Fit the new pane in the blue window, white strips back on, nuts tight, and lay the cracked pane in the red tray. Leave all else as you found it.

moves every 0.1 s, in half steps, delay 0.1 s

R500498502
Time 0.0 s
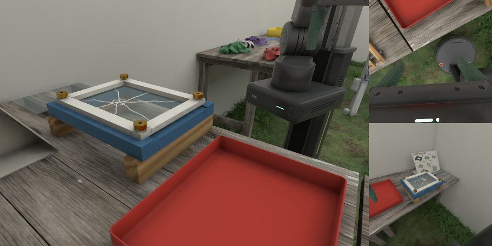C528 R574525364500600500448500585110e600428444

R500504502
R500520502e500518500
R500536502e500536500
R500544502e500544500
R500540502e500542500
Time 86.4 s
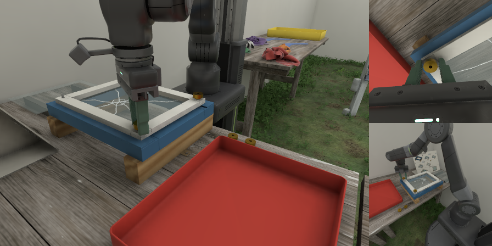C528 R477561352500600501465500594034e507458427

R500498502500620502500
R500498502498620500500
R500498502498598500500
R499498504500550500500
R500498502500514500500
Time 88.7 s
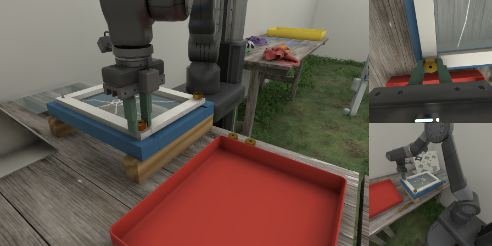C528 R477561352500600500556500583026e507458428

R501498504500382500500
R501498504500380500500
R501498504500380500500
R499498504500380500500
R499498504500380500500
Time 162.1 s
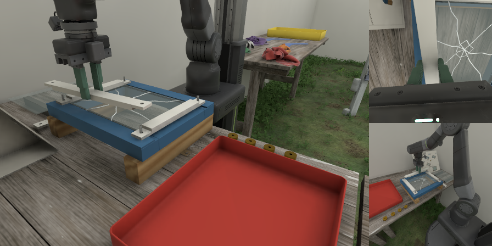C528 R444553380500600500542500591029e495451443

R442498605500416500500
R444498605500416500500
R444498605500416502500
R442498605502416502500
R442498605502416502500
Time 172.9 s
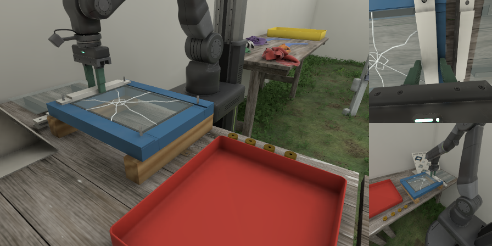C528 R433564416500600500418500558038e490445458

hold
hold
R502496502
R502478502
R500456502
R490446510
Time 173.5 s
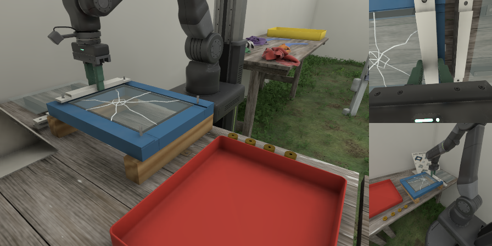C528 R433561416500600500418500558029e491445459

R476450522
R443470542
R422498559
R431544552
R455580534
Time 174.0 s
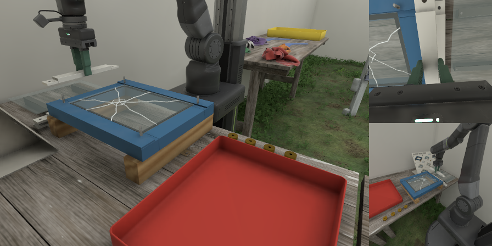C528 R420555426500600500418501558029e488444464

R481592517
R495580505
R502556500
R504536501
R504518501
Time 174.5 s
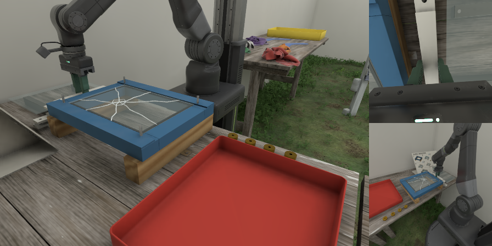C528 R416575429500600500418500558029e476451457

hold
hold
R502500500500502500523
hold
hold
hold
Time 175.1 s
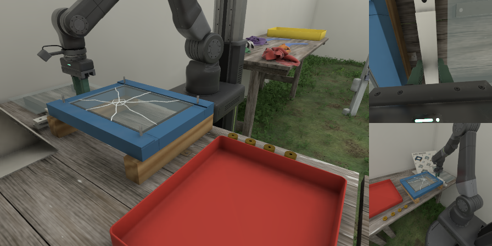C528 R416576429500600500419500558029e475452456

hold
hold
R502492502
R502468500
R504438499
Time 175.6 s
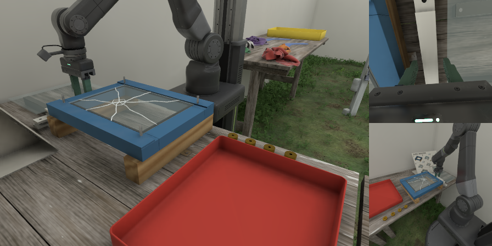C528 R416575429500600500419500558052e475451456

R516408491500508502500
R535398478500518502500
R567428456500536500500
R594470434498552498500
R606494422498558498500
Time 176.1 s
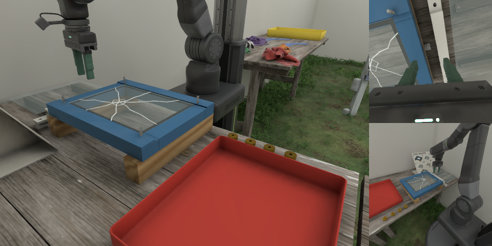C528 R426555422499600500432500573052e489444463

R608498421500560500500
R610500423500562500500
R610500423498562500500
R610500423498560498500
R610502423498560498500
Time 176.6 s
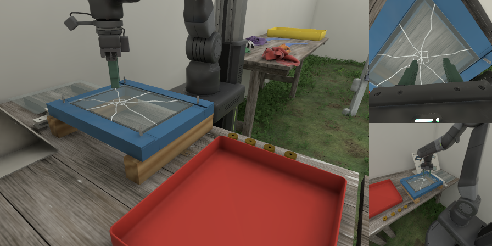C528 R455555401499600500481500598052e502442460

R608502423498562500500
R608500421498562500500
R610500421498562498500
R606504424498560498500
R589518435498550498500
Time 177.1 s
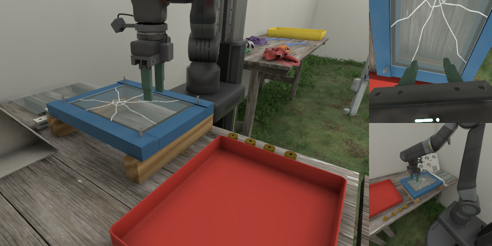C528 R484555380499600500538500593052e511443452

R570532450498538500500
R540544473498522500500
R514546492
R500536502
R498524502
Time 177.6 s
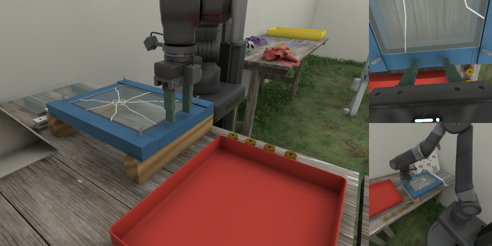C528 R497564371499600500558501581052e517448442

R500512502
hold
R500504502500500500500
hold
R499504504
R493502507
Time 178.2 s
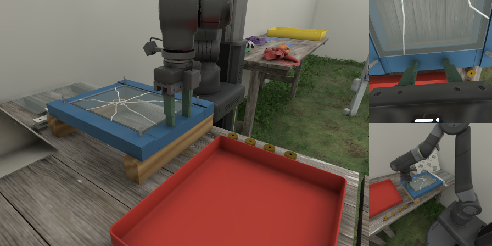C528 R496566371500600500558500581052e516449440

R485500514
R471500523
R462500529
R457500533
R452500538
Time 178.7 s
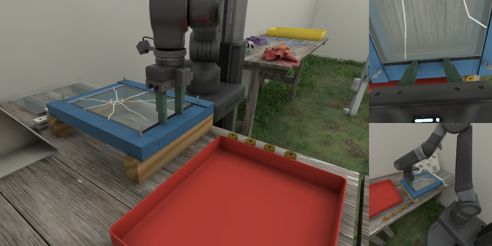C528 R491566375500600500558500581052e514448442

R450500537
R450500537
R455498534
R460500529
R476498520
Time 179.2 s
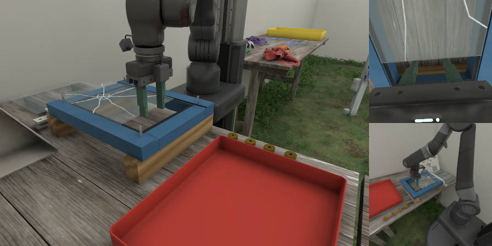C528 R479566384500600499558500581052e509446447

hold
hold
hold
R500468498491500502500
R494438499482498507500
R462428519474496520500
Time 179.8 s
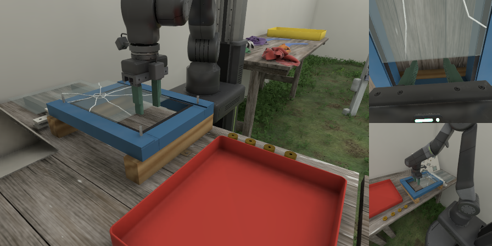C528 R476564385499600498558502581052e509445450

R421440542471494533500
R394454557470492541500
R382468563468494543500
R378476563456498539500
R381476559445500534500
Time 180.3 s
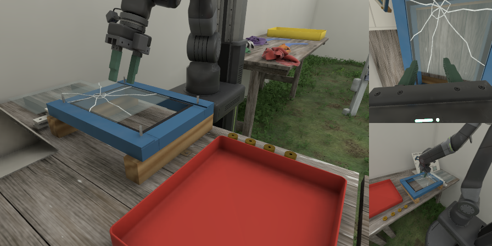C528 R455550396472592471547539579052e511438472

R403480549442500526500
R426484537446500518500
R428484535448500517500
R429484542452490517500
R439492545458474517500
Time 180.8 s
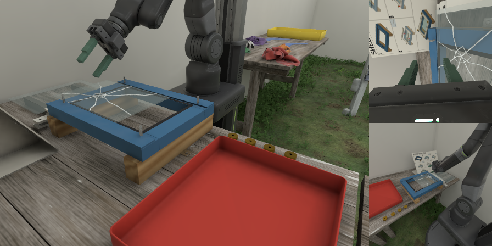C528 R431545407456559432534581548052e504438477

R446496547460466517500
R454498548461458513500
R464500548460448509500
R474504550462438505500
R485508550466428506500
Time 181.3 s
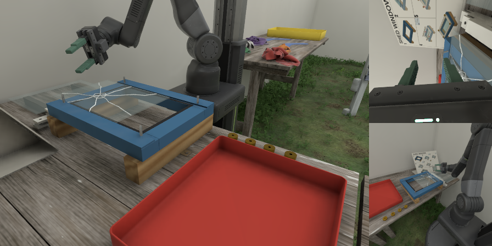C528 R418543419479524405512597522052e470448480

R495516550474420507500
R503528547484416511500
R507540540492424513500
R507552526496448509500
R506556513499472504500
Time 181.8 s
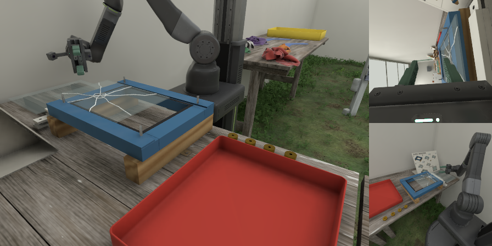C528 R417549432545506411497600505052e440470491

R504550503500488502500
R502540498
R502522498
hold
hold
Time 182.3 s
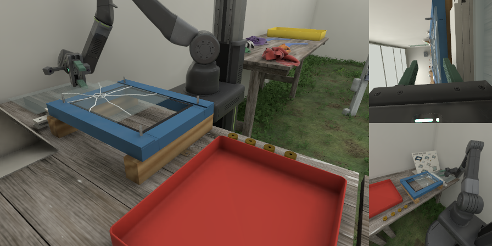C528 R417560433556506418495600504052e431480491

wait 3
R504498499
hold
R502500498
hold
hold
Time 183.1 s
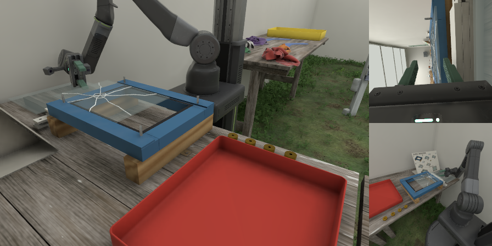C528 R417561433556506418494600504052e432480491

R513498486
R521500473
R527502464
R527502464
R524500468
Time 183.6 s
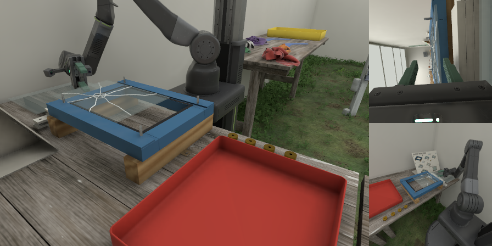C528 R421561428556506418495600504052e432479487

R519500477
R510500488
hold
R502498500
hold
R504498501500500500460
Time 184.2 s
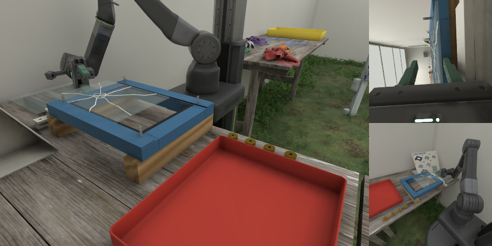C528 R424561423556506418494600504052e433478483

R504498501500500500460
R502498500500500502460
hold
R502498500500500500461
hold
hold
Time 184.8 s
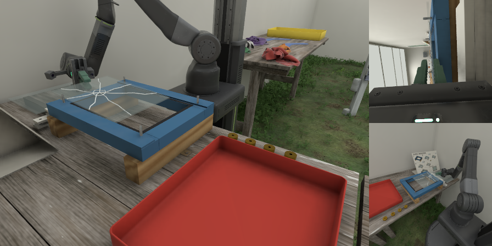C528 R424561423556506418494600504012e433478483

hold
R504494501
R504476501
R504452499498500498500
R507432497493500493500
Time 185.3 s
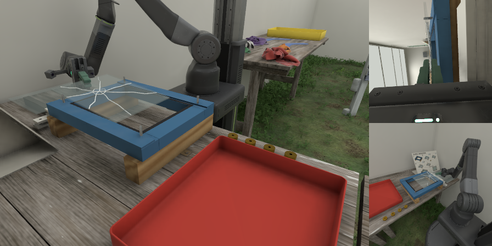C528 R424560423556508418493600505004e435476483

R514424492492500490500
R533434476493502493500
R557452456495504495500
R574474443495506495500
R581486438495506495500
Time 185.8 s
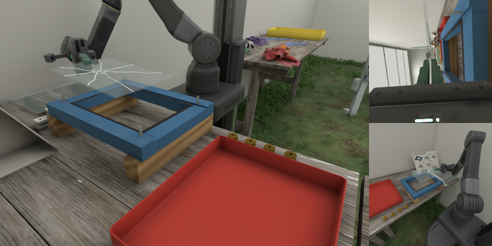C528 R431544418554504416496600503004e445465480

R583492436497506495500
R583494436497504495500
R583494436496504497500
R584494434496504497500
R586492435494504497500
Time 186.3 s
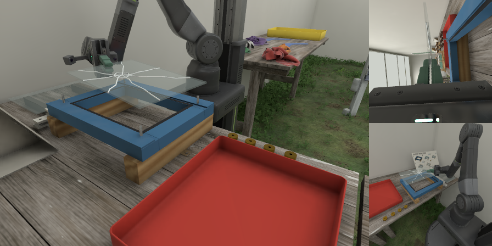C528 R452543400547503412497600502004e457458467

R583492436495504495500
R583494436497506495500
R581494438496508497500
R581494438496510499500
R579496437494512497500
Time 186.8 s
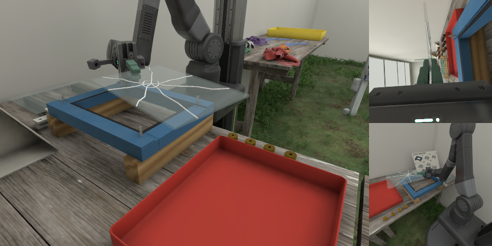C528 R473542383540503408498600502004e474454451

R579496439494516497500
R576496441496520499500
R578496443496522499500
R576498443496524499500
R572498444496528499500
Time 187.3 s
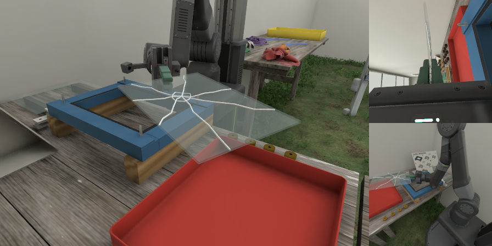C528 R493542366520503402498600503004e501452438

R569496448496530499500
R566496451496532499500
R561498455496532499500
R557500458496532499500
R554502461496532499500
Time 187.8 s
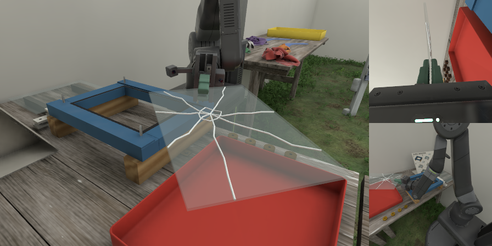C528 R510544353487506401498600506004e529451437

R551506467498534500500
R548508470498534500500
R546512474500532498500
R543514478500532498500
R542516481500532500500
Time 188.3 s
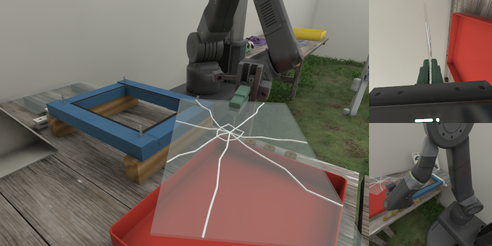C528 R523547344453510412501599511004e543456434

R540518483502532500500
R537520485502532498500
R535520488502532498500
R532522492500530498500
R528518493500526498500
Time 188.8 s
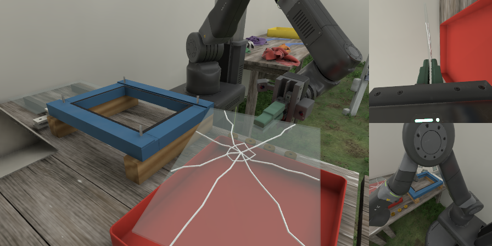C528 R534554339427517434508598517004e553465426

R521512496500518500500
R514506499498512500500
R506502501495506503500
R502498500493500505500
hold
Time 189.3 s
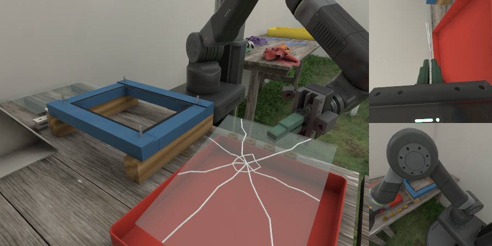C528 R539558338417521448513597518004e557472421

hold
hold
hold
R497494504
R495492505495502505500
hold
